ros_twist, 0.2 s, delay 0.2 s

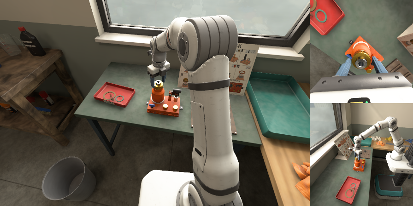R 606 183 167, 0 0 -100, 65 -76 0, 65. Base. Camera 2 156 684, 65 5 -75, 8 -100 0

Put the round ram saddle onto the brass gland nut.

twist: {linear: {x: -0.049, y: -0.186, z: 0.032}, angular: {x: -0.02, y: -0.01, z: 0.04}}
gripper: {position: 0.058}
cmd_vel: {linear: {x: 0.000, y: 0.000}, angular: {z: 0.00}}
